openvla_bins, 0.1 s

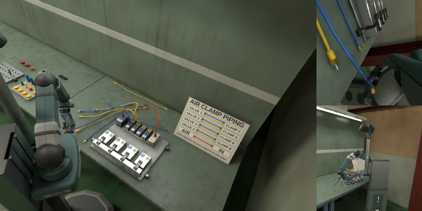R -606 181 1313, -41 87 28, 77 49 -40, 1, tips 18 36 106, 19 57 108, 6 45 62. Base. Camera 1156, 9 -71 -70

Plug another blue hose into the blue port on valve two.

127 127 109 130 124 125 0 128 128 128 128 128 128 128 128 128 128 128 128
